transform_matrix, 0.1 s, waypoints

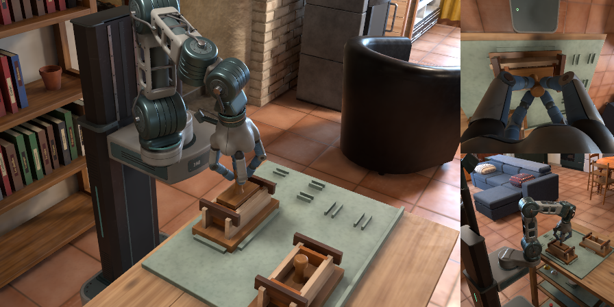R 413 -154 157, 0 21 -98, 71 69 15, 21, tips 0 -20 156, 20 0 156, 0 20 156, -20 0 156. Base. Camera 950 -983 803, -48 71 -51, 82 57 2
matrix: -0.704 0.710 0.000 0.413 0.694 0.688 0.212 -0.154 0.151 0.150 -0.977 0.157; gripper: 0.021; thumb: 0.000 -0.020 0.156; index: 0.020 0.000 0.156; middle: 0.000 0.020 0.156; ring: -0.020 0.000 0.156
base: 0.000 0.000 0.000

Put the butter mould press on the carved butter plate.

matrix: -0.704 0.710 0.001 0.414 0.694 0.688 0.212 -0.154 0.150 0.150 -0.977 0.147; gripper: 0.007; thumb: 0.000 -0.007 0.150; index: -0.002 0.000 0.143; middle: -0.001 -0.004 0.142; ring: 0.004 0.000 0.142
